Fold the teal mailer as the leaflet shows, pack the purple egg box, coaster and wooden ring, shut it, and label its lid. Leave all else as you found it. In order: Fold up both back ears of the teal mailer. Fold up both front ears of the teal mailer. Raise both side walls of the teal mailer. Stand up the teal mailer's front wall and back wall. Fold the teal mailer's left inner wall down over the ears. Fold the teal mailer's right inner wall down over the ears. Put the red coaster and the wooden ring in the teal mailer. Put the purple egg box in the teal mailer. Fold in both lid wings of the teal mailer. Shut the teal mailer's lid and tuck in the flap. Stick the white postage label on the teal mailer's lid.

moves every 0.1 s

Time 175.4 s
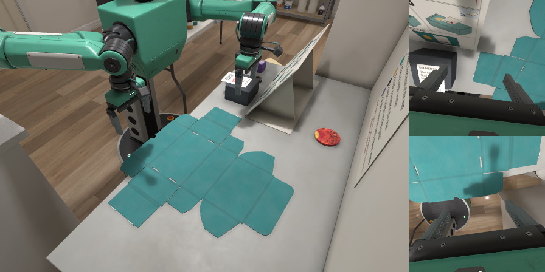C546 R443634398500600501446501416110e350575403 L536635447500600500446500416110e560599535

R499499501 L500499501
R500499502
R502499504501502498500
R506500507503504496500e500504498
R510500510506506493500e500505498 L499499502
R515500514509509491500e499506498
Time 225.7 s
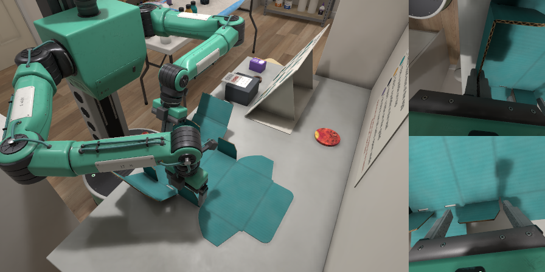C546 R484664354493600505581509442101e395613345 L465658401481594471582499443002e523604496

R495499503500499500500 L499515500501499501500
R490499506e492497497 L500515500501498501500
R489498507 L501516499501497500500
R489497507500499501500 L501516499501496500500
R489495508 L501516499
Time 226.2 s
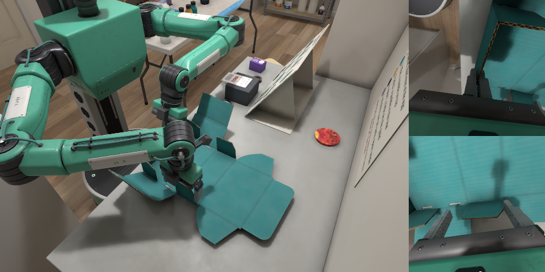C546 R480662355495600503582506443103e391611344 L464658401480594471583500444004e523605497

R489492509
R488489510
R485488512
R482488515 L502510499
R480488516
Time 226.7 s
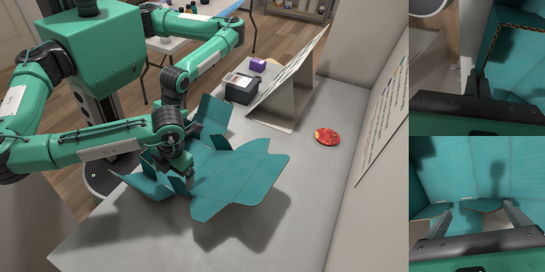C546 R474654360495600503582505443102e386609342 L465659401480594471583501444003e523606496

R478492517
R476495518
R477499517e486497497
R480502515e489498498
R487504510
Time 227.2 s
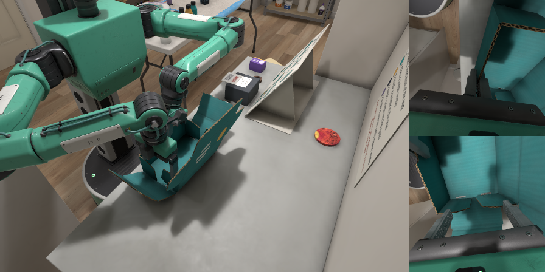C546 R464651368495600503582506443101e378607340 L464659401480594471583500444003e523606496

hold
hold
hold
R496503503499501499472 L502510499
R494504505498501496500 L501510499501499499500
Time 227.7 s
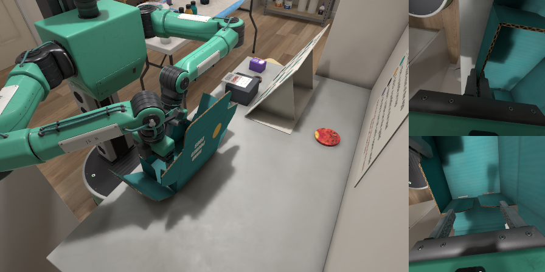C546 R462651368497600502582504443078e376607340 L464659401480594471583500444003e523606496

R494505504498501496500 L501509500
R496505503498501498500 L500509500500500498500
R498507502
R499509501500500500500 L500508501501500499500
R500509500
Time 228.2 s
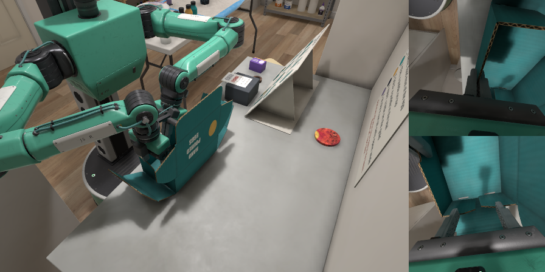C546 R461652369501600499581499442072e373608340 L464659401480594471582499442003e523606496

hold
hold
R499509501501500501496 L503496504501500500540
R498509501 L506482508501500499540
L511467513499502498529
L516463517498506496500
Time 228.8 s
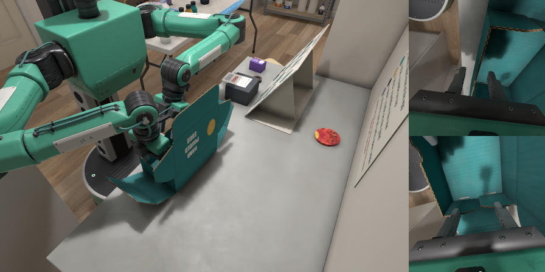C546 R461652370500600500581500442068e373608340 L467652404481594471581498441044e525603500

L525469519496515492500
L533477520494522488500
R499508501 L536482521492526486500
L537484521492527486500
L536485520492526486500
